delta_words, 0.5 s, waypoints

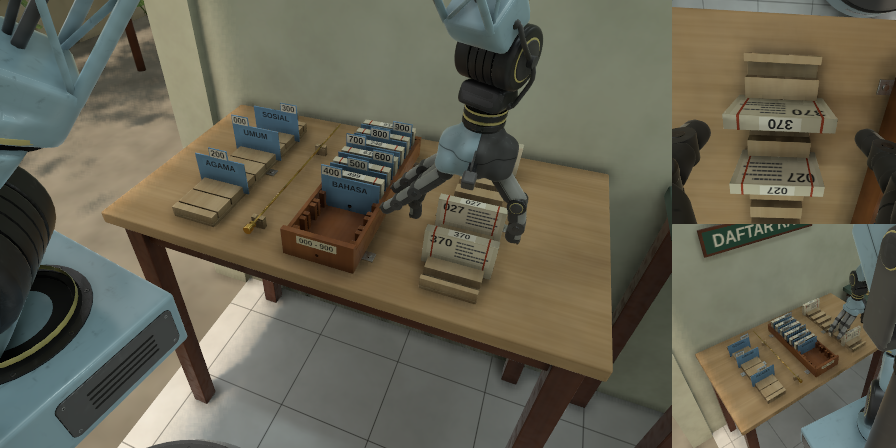R 202 494 595, 0 100 0, -92 0 40, 139, tips 0 -82 176, 30 123 158, 0 80 179, -30 124 157. Base. Camera 613, -1 64 77, 100 2 0

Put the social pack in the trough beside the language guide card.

R right 1 down 33 near 1 close 1t500502500i500501499m500499500r500500500 B500500500
